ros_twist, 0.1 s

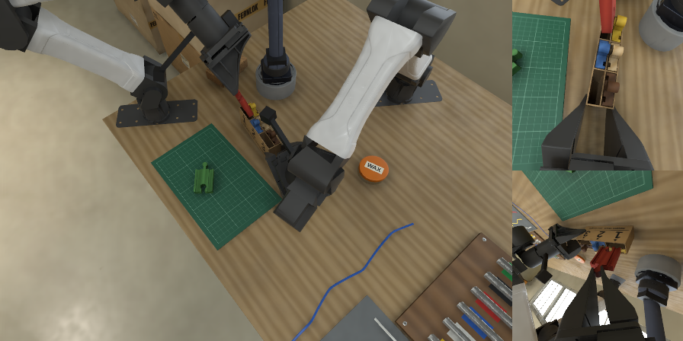R 124 -104 134, 36 57 -74, -81 -21 -55, 10. L 216 -26 29, -56 -28 -78, -44 90 -1, 32. Camera 594 -69 647, -48 0 -88, 7 100 -4

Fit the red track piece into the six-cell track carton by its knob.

right_twist: {linear: {x: -0.004, y: -0.002, z: -0.018}, angular: {x: -0.03, y: 0.02, z: 0.00}}
right_gripper: {position: 0.007}
left_twist: {linear: {x: 0.000, y: 0.000, z: 0.000}, angular: {x: 0.00, y: 0.00, z: 0.00}}
left_gripper: {position: 0.031}
